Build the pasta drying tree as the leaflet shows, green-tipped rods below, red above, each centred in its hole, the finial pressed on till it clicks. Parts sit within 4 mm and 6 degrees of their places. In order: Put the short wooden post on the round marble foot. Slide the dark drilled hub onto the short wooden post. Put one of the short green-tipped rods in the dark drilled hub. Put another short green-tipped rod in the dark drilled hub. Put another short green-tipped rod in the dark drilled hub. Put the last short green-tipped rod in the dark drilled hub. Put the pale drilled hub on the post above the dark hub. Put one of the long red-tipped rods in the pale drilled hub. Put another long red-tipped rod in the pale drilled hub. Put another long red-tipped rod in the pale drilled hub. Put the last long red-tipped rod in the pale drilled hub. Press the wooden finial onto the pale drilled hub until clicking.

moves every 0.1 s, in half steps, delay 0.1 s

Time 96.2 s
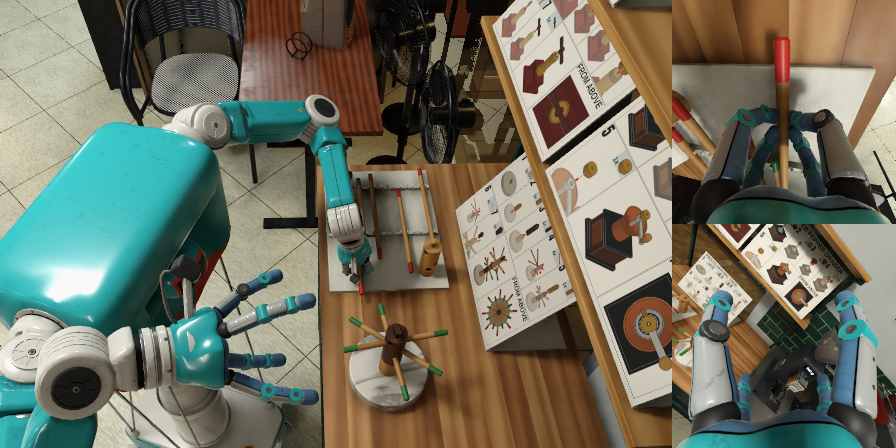C552 R493643323591524533532508406126t500427623i572500623m500572623r428500623e422682261 L522797446520598509434520427012t500512622i514500622m500486622r488500622e492734511

hold
hold
hold
hold
hold
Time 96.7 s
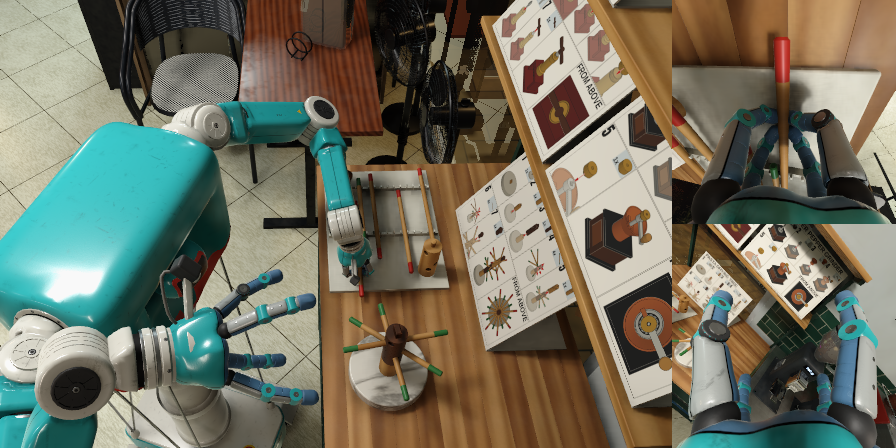C552 R493643323591524533532508406126t500427623i572500623m500572623r428500623e422682261 L522798446520598508434520427012t500512622i514500622m500486622r488500622e492735511

hold
L498496499
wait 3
Lt500493497i490500495m500511495r510500495
Lt500500499i499500500m500501500r501500500
Lt500501500i501500500m500499500r499500500
Lt500502500i502500500m500498500r498500500
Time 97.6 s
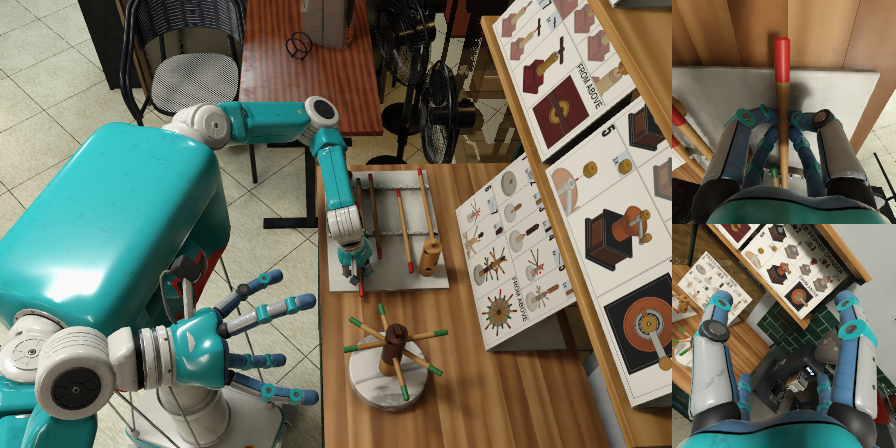C552 R493643323591524533532508406126t500427623i572500623m500572623r428500623e422682261 L522798446520598508434520427015t500513622i515500623m500485623r486500623e492735511

Lt500503499i503500499m500497499r497500499
Lt500509500i508500500m500492500r491500500
Lt500510500i510500500m500490500r489500500
Lt500507501i506500501m500494501r492500501
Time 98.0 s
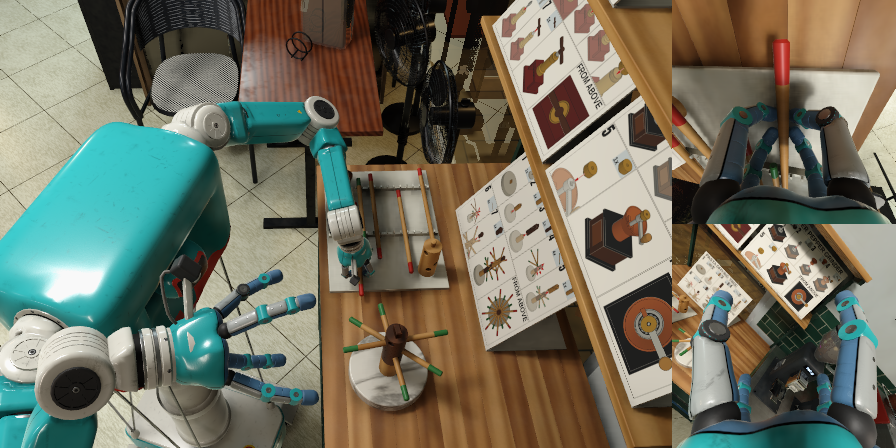C552 R493643323591524533532508406126t500427623i572500623m500572623r428500623e422682261 L522798446520598509434520427030t500521622i522500622m500478623r479500623e492735511

hold
Lt500502501r499500500
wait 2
Lt500502501
Lt500503501
L498486499
